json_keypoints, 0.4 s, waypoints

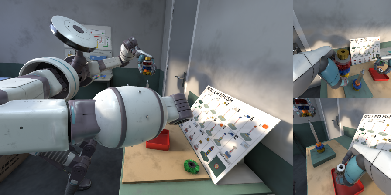R 628 -312 923, -38 44 -81, 75 66 0, 31, tips 21 23 153, 22 93 155, 9 55 79. L 592 47 1125, 0 -52 -85, -100 1 0, 47, tips 22 -24 153, 30 -92 155, 6 -92 154. Base. Camera 494 -872 1262, 11 94 -33, 99 -10 5
{"right": {"points": [673.6, -364.7, 1021.0, 608.9, -329.1, 923.1, 646.9, -295.6, 923.2], "thumb": [21.5, 22.9, 153.1], "index": [21.5, 92.7, 154.8], "middle": [8.5, 55.2, 78.9]}, "left": {"points": [592.2, 109.7, 1227.1, 558.2, 47.1, 1124.9, 625.4, 46.6, 1125.0], "thumb": [22.4, -24.2, 153.0], "index": [29.7, -91.7, 154.7], "middle": [5.5, -92.0, 154.2]}, "base": [0.0, 0.0, 0.000]}

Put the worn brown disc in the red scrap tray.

{"right": {"points": [676.4, -370.9, 1011.6, 616.0, -332.8, 913.5, 641.6, -308.5, 913.5], "thumb": [22.4, 41.0, 149.9], "index": [23.7, 73.5, 151.5], "middle": [8.5, 55.2, 78.8]}, "left": {"points": [591.5, 110.3, 1228.2, 564.9, 47.5, 1126.1, 617.2, 47.0, 1126.1], "thumb": [25.6, -60.3, 143.0], "index": [28.9, -67.7, 148.7], "middle": [6.2, -79.0, 151.1]}, "base": [0.2, 0.0, 0.000]}
